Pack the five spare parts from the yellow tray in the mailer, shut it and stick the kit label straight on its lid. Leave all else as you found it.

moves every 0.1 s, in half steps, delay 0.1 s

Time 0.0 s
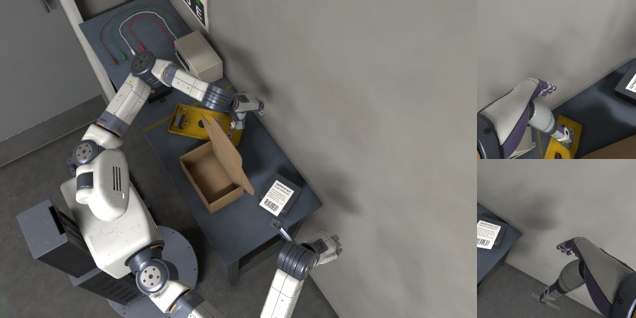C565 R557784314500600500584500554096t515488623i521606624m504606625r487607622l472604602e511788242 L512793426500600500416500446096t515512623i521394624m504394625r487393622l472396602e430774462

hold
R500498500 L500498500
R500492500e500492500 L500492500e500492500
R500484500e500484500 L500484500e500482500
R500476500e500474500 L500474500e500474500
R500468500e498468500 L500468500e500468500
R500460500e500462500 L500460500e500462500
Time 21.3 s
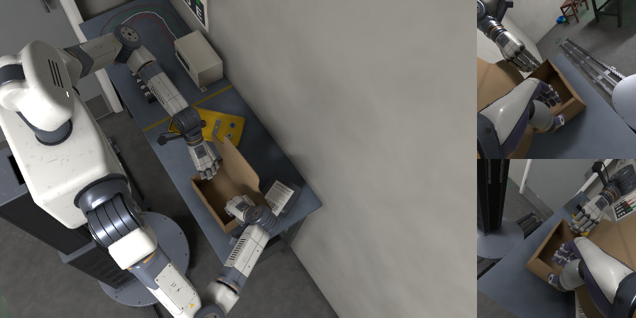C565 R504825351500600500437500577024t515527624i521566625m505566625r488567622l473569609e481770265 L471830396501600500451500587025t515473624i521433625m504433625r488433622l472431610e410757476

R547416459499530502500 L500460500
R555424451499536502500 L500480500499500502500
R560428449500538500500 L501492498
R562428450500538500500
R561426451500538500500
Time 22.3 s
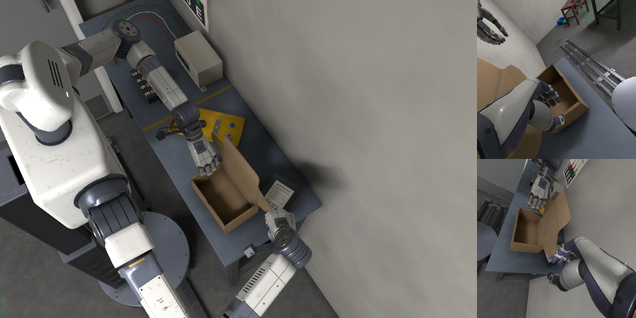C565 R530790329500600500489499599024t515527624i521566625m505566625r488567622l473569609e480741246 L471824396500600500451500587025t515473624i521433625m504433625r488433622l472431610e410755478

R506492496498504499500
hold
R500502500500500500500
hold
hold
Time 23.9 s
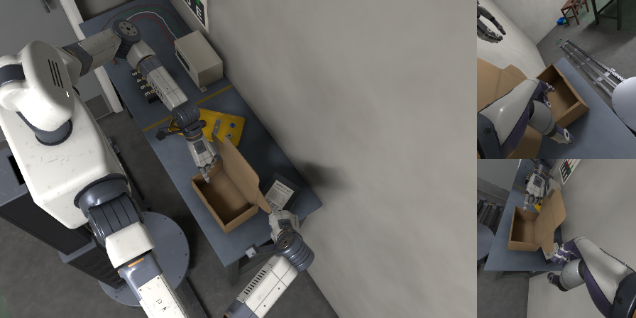C565 R531789328500600500491500600024t515527624i521566625m505566625r488567622l473569609e480740246 L471824396500600500451500587070t515512623i515397625m506457575r490460567l479461561e410755478

hold
hold
L494502510500498500500t500494502i500506501
L488504525500496500500t500488502i500512501
L475508546500492500500t500489501i500510500
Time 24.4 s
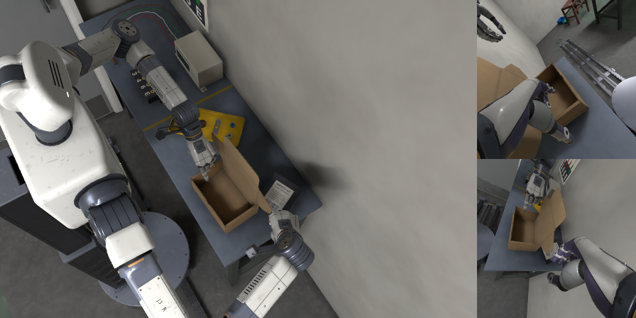C565 R531789328500600500491500600024t515527624i521566625m505566625r488567622l473569609e480740246 L470825398500600500450500587061t515507625i515405627m506457575r490460566l479461560e408754479

L466514566500488500500t500489499i500505498
L462518584500486500500t500492495i500507489
L462518593500486500500t500490489i501511482
L467520601500484500500t501489483i501510484e427470531
L474520602500484500500t501489487i500503493e436468526
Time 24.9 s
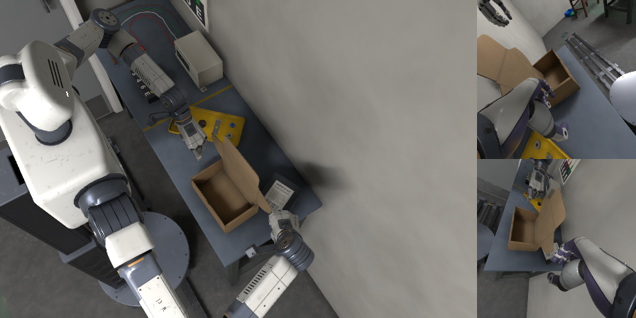C565 R531789328500600500491500600024t515527624i521566625m505566625r488567622l473569609e480741246 L461829419500600500440500580034t516488614i516422609m506457575r490460566l479461560e389750487

R500500500 L485520604500484500500t500494492i500503498
L496520604500484500500t499497498
L510522603500484500500
L524522600500484500500t500495499i501505499m500500497r500499498l500499498
L540528592500484500500t500499500i500501500m501500500r499500500l500499500
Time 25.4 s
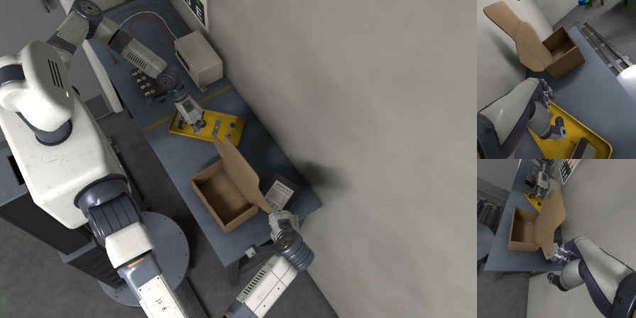C565 R531789328500600500491500600024t515527624i521566625m505566625r488567622l473569609e480741246 L461834446500600500429501571025t516481607i516426607m506457574r490460566l479461559e380746490

L547538580500486500500l500500501
L538558555502490501500m500500501r500500501
L522570531502494501500
L509558510e520532482
L503538503e513518488
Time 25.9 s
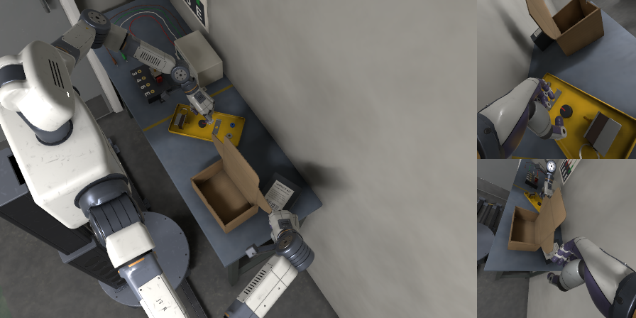C565 R531789328500600500491500600024t515527624i521566625m505566625r488567622l473569609e480740246 L469848458499600499424500565025t516481607i516426607m506457574r490460566l479461560e385755485

L500518500
hold
hold
hold
L498510499
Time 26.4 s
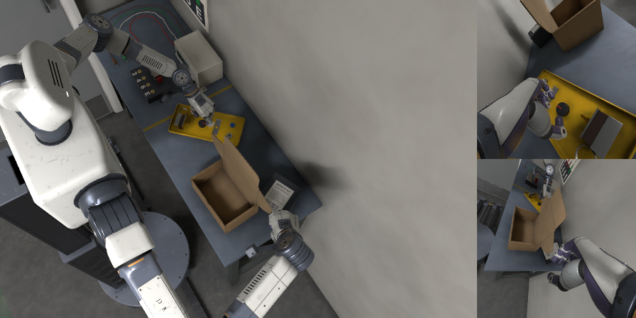C565 R531789328500600500491500600024t515527624i521566625m505566625r488567622l473569609e480740246 L469850458500600500424500565025t516481607i516426607m506457574r490460566l479461560e386756485

L496520500
L496528498
L498528499
L498526499
L500522500
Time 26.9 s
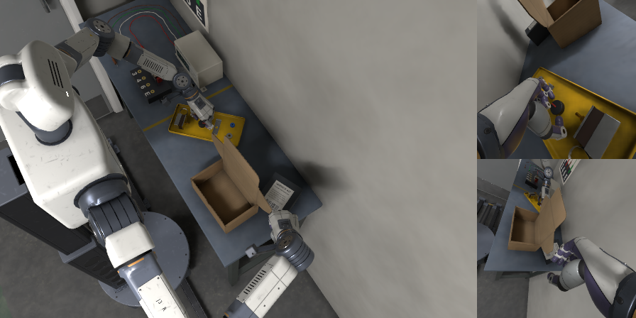C565 R531789328500600500491500600024t515527624i521566625m505566625r488567622l473569609e480740246 L468856458500600500424500565025t516481607i516426607m506457574r490460566l479461560e387760482

L500514500
Lt501500500
Li500499501
Li500498501
hold
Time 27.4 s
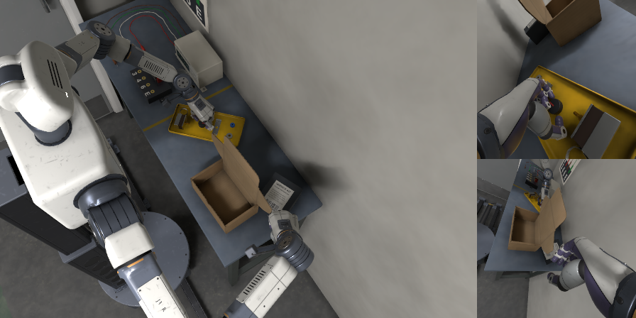C565 R531789328500600500491500600024t515527624i521566625m505566625r488567622l473569609e480740246 L468857458500600500424500565024t516481606i517426607m506457574r490460566l479461560e387761482

Lt501496500i500504501
hold
hold
Li500504501
Lt500497501i500504501
Li500504501
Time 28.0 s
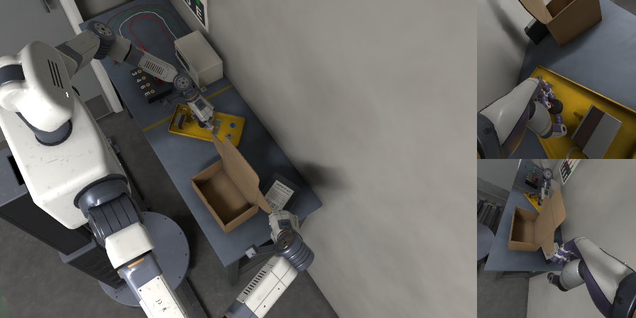C565 R531789328500600500491500600024t515527624i521566625m505566625r488567622l473569609e480740246 L469857458500600500424500565018t517477606i517431607m506457574r490460566l479461560e387761482

Lt500501500i500500501
L497506501500500500500t500498499i500502499m500500499r500500499l500500499
Lt501495498i501505498m500500497r500500497l500500497
Lt501493498i501507498m500500497l501500497
Lm500500497r500500497
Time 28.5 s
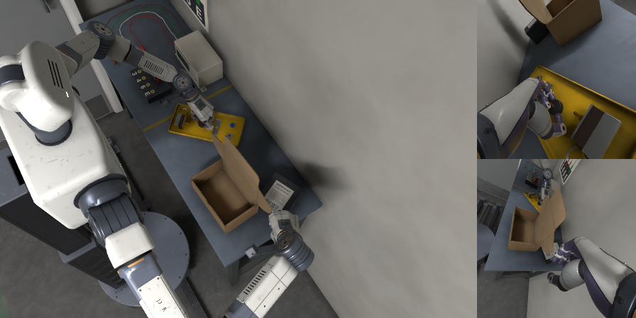C565 R531789328500600500491500600024t515527624i521566625m505566625r488567622l473569609e480740246 L468857458500600500424500565016t517475606i517433607m506457572r490460564l479461558e387761482

Lt500493499i501508498m500500497r500500497l501499497
Lm500500497r500500497
Lm500500497r500500497l500500498
Lm500500497r500500497l500500498
hold
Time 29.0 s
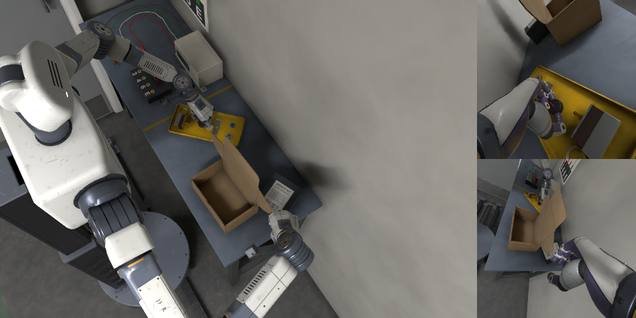C565 R531789328500600500491500600024t515527624i521566625m505566625r488567622l473569609e480740246 L468857458500600500424500564015t517475606i517433607m506457567r490460560l479460554e387761482

L498498499m500500497r500499498l500499498
L498490499
L500478500
L501464498t501493497m500499499r499499499l500499499
L497442490500498500500e490456524
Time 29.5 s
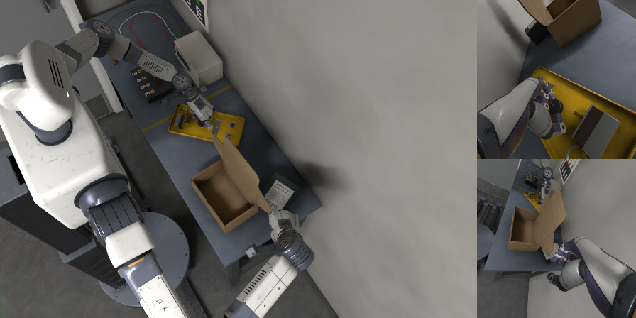C565 R531789328500600500491500600024t515527624i521566625m505566625r488567622l473569609e480740246 L468854458500600500424500565015t516475607i517433607m506457564r491459558l479459552e386758484

L493426480500494500500e485442531
L486432460500486500500m500499499r500499499
L477450439499482502500
L473464424499480502500
L474476420499478502500e466524493
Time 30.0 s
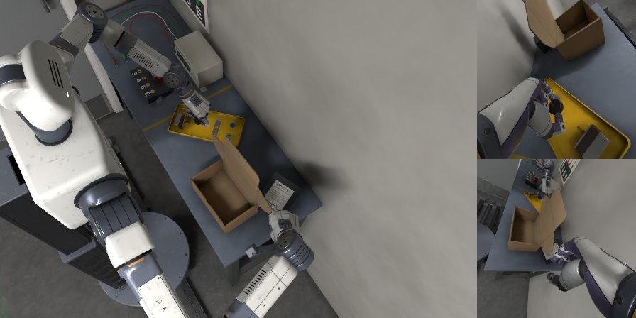C565 R531789328500600500491500600024t515527624i521566625m505566625r488567622l473569609e480740246 L465839449500600500418500557016t517475607i517433607m506455563r490458556l478459551e382747489

L476484417497476501500
L485484410500474500500
L495482401500472500500
L508484395500470500500
L519484395501472498500
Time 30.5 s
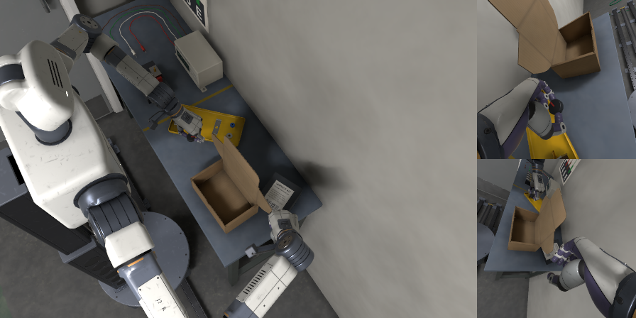C565 R531789328500600500491500600024t515527624i521566625m505566625r488567622l473569609e480740246 L461834425499600499407500537016t517475607i517433607m506455562r490458556l478459551e377763481

L530484395501474498500
L537486399500476500500e560572432
L545488402500476500500e572566424
L550488404502476501500e576562414
L556486406502474501500e578556404
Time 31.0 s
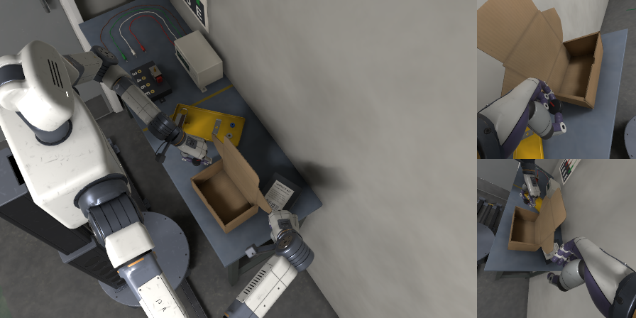C565 R531789328500600500491500600024t515527624i521566625m505566625r488567622l473569609e480740246 L470831399500600499401500515016t517475607i517433607m506455562r490458556l478459551e392781463

L561486408500472500500e578544398
L568486413500470500500e578534394
L574484420501468498500e577522391
L576484425503468499500e576512388
L575488427500468500500e579494401
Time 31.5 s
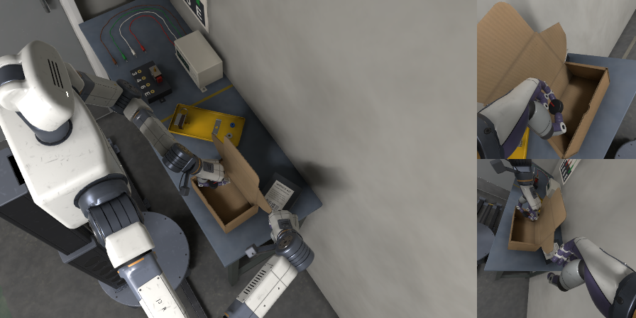C565 R531789328500600500491500600024t515527624i521566625m505566625r488567622l473569609e480740246 L487827377500600499401500488016t517475607i517433607m506455562r490458556l478459551e412789436

L568500435500472500500e582474421
L557514445501476498500e575464444
L534524469501484498500e550472468
L513526488e522488489
L502516501e506496500
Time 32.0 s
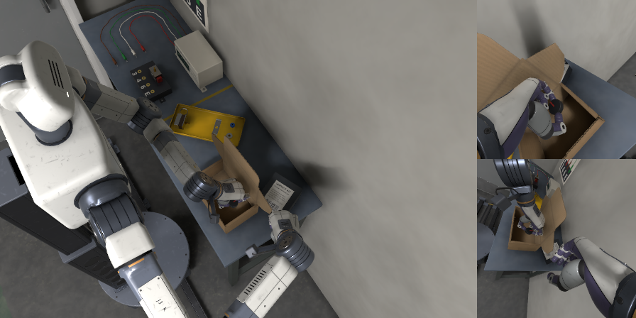C565 R531789328500600500491500600024t515527624i521566625m505566625r488567622l473569609e480740246 L501829364500600500405500468016t517475607i517433607m506455562r490458556l478459551e427783423

L499506502
hold
hold
hold
L500512500
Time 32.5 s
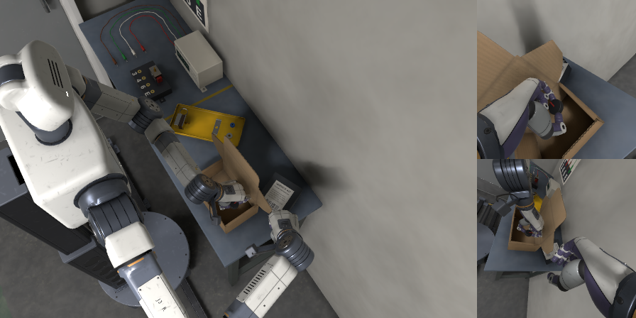C565 R531789328500600500491500600024t515527624i521566625m505566625r488567622l473569609e480740246 L501831364500600500405500468016t517475607i517433607m506455562r490458556l478459551e427783423

L499526502
L500550500
L500570500
L498580499
L500580500e492508482
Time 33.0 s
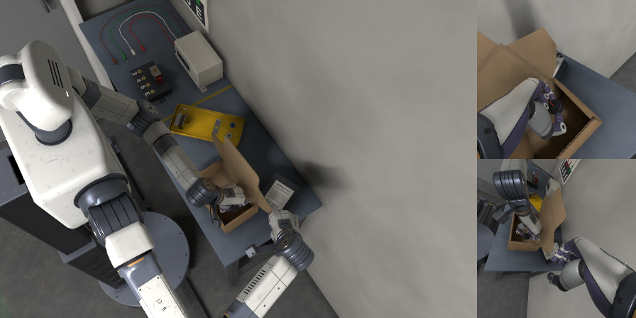C565 R531789328500600500491500600024t515527624i521566625m505566625r488567622l473569609e480740246 L501842364500600500405500468016t517475607i517433607m506455562r490458556l478459551e424786420

L500566500e498504484
L500548500e505498489
L500532500e509494495
L500524500e512494498
hold
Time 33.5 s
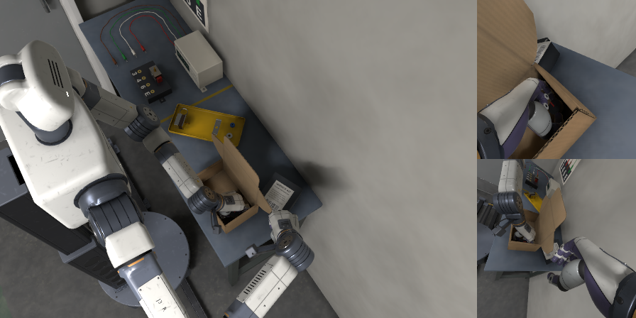C565 R531789328500600500491500600024t515527624i521566625m505566625r488567622l473569609e480740246 L501856364500600500405500468016t517475607i517433607m506455562r490458556l478459551e426785417

hold
L500500500
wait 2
Lt500497499i500504499
Lt501500500i500501500
Lt500502500i500498500
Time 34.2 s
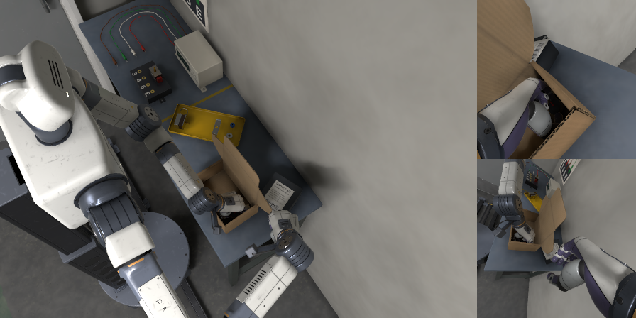C565 R531789328500600500491500600024t515527624i521566625m505566625r488567622l473569609e480740246 L501857364500600500405500468016t517475607i517433608m506455562r490458556l478459551e426785417

Lt500504501i500497500
Lt499503500
hold
hold
hold
L500494500
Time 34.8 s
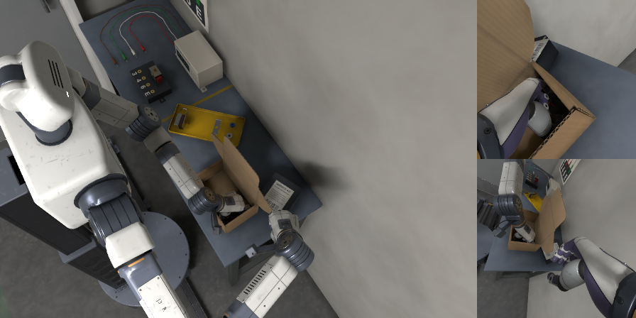C565 R531789328500600500491500600024t515527624i521566625m505566625r488567622l473569609e480740246 L501857364500600500405500468021t517478607i517430608m506455562r490458556l478459551e426785418

L500482500
L500462500i499499500m500501504r500501502l500501502
L499438502t500499500m500501506r500502506l500501503
L501416503i500499500m500500506e515484528
L502398501m500500506l501501505e521478528
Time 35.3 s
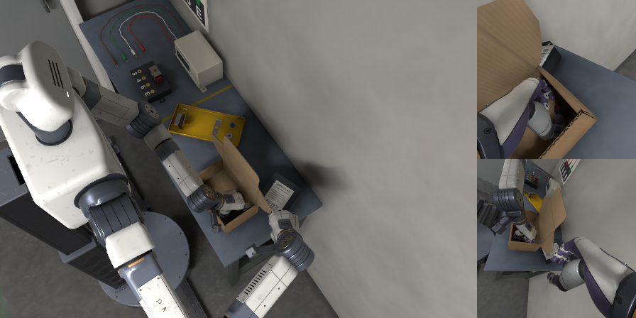C565 R531789328500600500491500600024t515527624i521566625m505566625r488567622l473569609e480740246 L501847364500600500405500468021t517478607i517429608m506456567r490459560l478460554e427784422

L495394507m500500505r500500502e518478531
L485396520501504503500m500501504r500500502l501501504e510480543
L467424543501508503500r500500502l500500502e491488563
L448466569500510500500r500500502e464496587
L433496589500512500500m500500501r500500502l500500501e442500604
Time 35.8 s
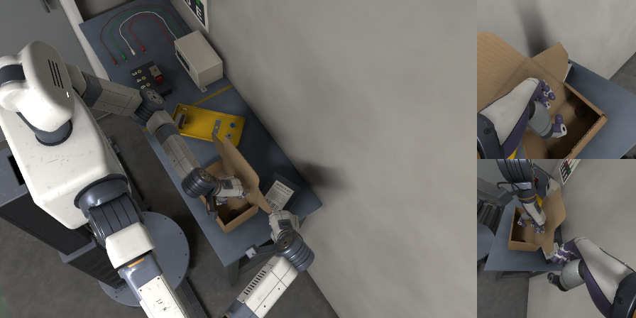C565 R531789328500600500491500600024t515527624i521566625m505566625r488567622l473569609e480740246 L497824370500600500404500471020t517478607i517428608m506457573r490460564l479461559e426780436

L429506594500514500500e432494608
L430506592499516502500
L431506590499516502500
L430506592499514502500e416472595
L431506590500514500500e414462590
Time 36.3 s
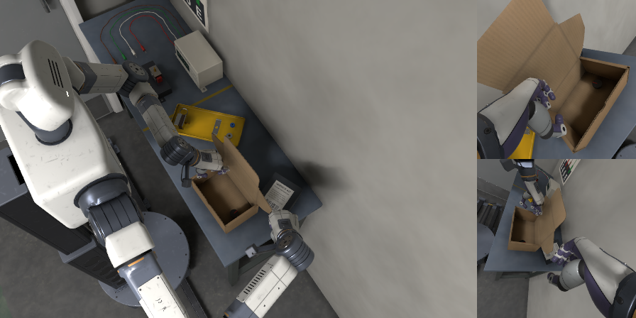C565 R531789328500600500491500600024t515527624i521566625m505566625r488567622l473569609e480741246 L479825393500600500401500484020t517478607i517428608m506457574r490460566l479461560e406776463

L432506593502514501500e409452586
L434508594500516500500e404446577
L445510597499516502500e407438570
L459512604499518502500e415432560
L487516607500518500500e439430549
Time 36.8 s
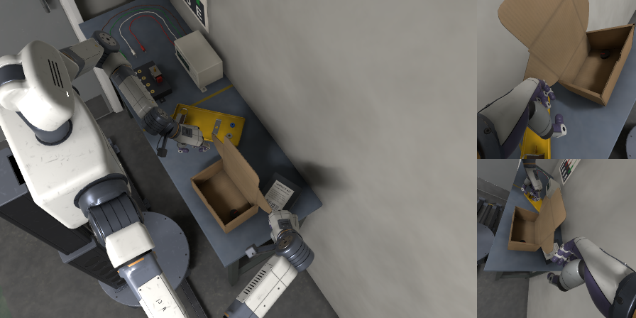C565 R531789328500600500491500600024t515527624i521566625m505566625r488567622l473569609e480740246 L462827418500600500400500498020t517478607i517428608m506457574r490460566l479461560e383762482

L517522606500520500500
L546524599500520500500
L567524590500518500500
L576528579500516500500
L578534573500516500500
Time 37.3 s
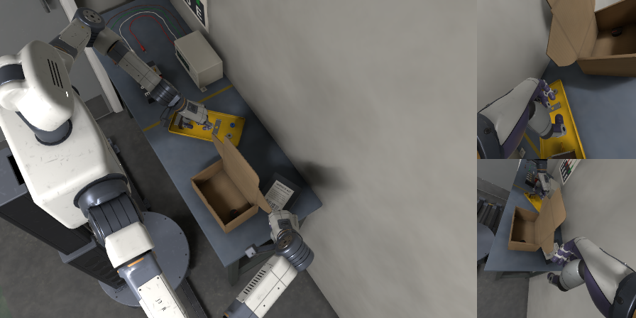C565 R531789328500600500491500600024t515527624i521566625m505566625r488567622l473569609e480740246 L471833443500600500401500515020t517478607i517428608m506457574r490460566l479461560e385750488

L567548564500514500500e576480494
L548566546500510500500e566498486
L526570526e547516480
L510556508e525524482
L500532500501500498500e509518489
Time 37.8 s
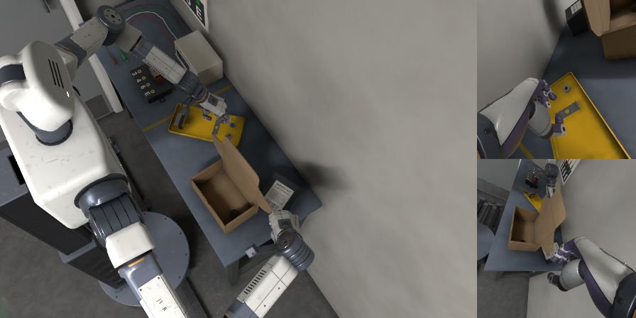C565 R531789328500600500491500600024t515527624i521566625m505566625r488567622l473569609e480740246 L484847455499600500403499524020t517478607i517428608m506457574r490460566l479461560e399750484

hold
L497504501
hold
hold
L500508500
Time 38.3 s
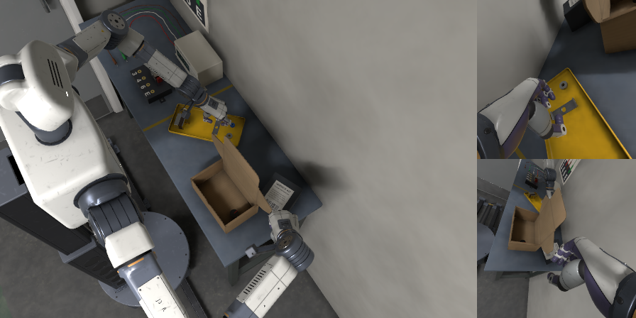C565 R531789328500600500491500600024t515527624i521566625m505566625r488567622l473569609e480740246 L483850455500600500403500524020t517478607i517428608m506457574r490460566l479461560e399751484

L497518501500502500500
L497526501
L501526503
L501526498
L500522500
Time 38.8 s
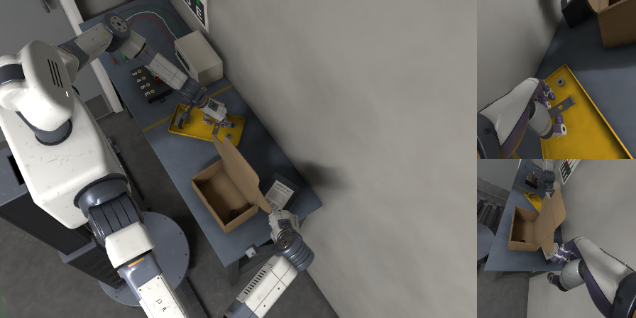C565 R531789328500600500491500600024t515527624i521566625m505566625r488567622l473569609e480740246 L483855455500600500403500525020t517478607i517428608m506457574r490460566l479461560e402754482

hold
L500504500
hold
hold
Lt501495500i500505501
hold
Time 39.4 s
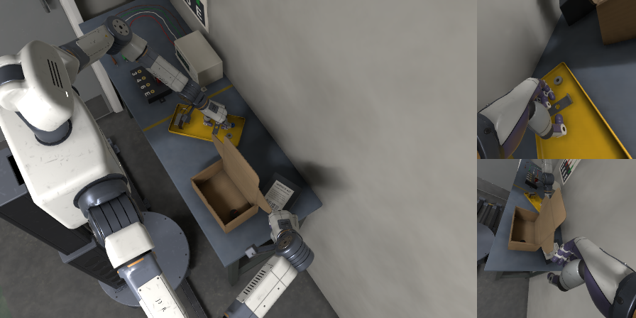C565 R531789328500600500491500600024t515527624i521566625m505566625r488567622l473569609e480740246 L483857455500600500403500525020t517477607i517429607m506457574r490460566l479461560e402755481

hold
Li500505500
Lt500499500i501505500
Lt500498500i501505500
Lt500497500i500505501
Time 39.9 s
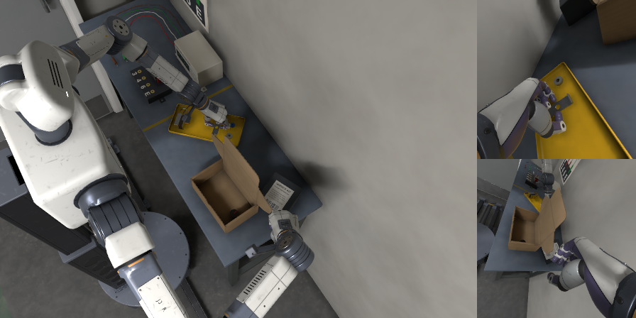C565 R531789328500600500491500600024t515527624i521566625m505566625r488567622l473569609e480740246 L483857455500600500403500525010t517472606i518437607m506457574r490460566l479461560e402755481

Lt500497500i500504501
Lt500500499i500501499
Lt501496498i501503498m500500498r500500498l500500498
Lt501493496i501506496m500500497r500500497
Li501507497m500500497r500500497l501500497
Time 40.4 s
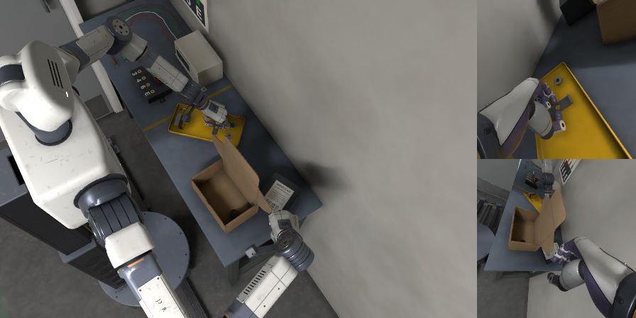C565 R531789328500600500491500600024t515527624i521566625m505566625r488567622l473569609e480740246 L483857455500600500403500525009t518471607i518438607m506457573r490460565l479461559e402755481

Lm500500497r500500497
Lm500500497r500500497l501499497
Lt500494497m500500497r500500497
hold
Lm500500497r500499497l500500498
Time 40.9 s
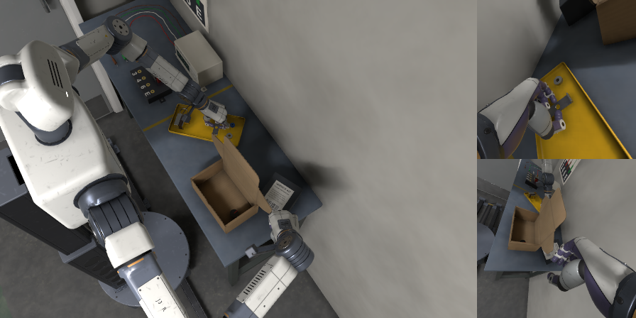C565 R531789328500600500491500600024t515527624i521566625m505566625r488567622l473569609e480740246 L483857455500600500403500525008t518470607i518438608m506457568r490460560l479460554e402755481

L500502500
L500496500m500500497l500500498
L500488500m500500497r500499498l500499498
L500476500
L498464499m500499499r499499499
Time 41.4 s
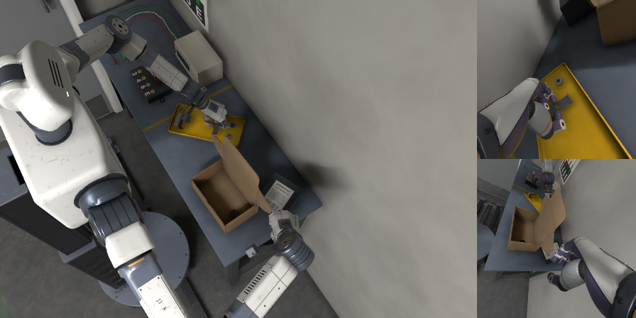C565 R531789328500600500491500600024t515527624i521566625m505566625r488567622l473569609e480740246 L483855455500600500403500525008t518470607i518438608m506457563r490458557l478459551e401754482

L493444495
L486428486500502500500
L468430467500504500500
L449442445499506502500
L436458429499506502500
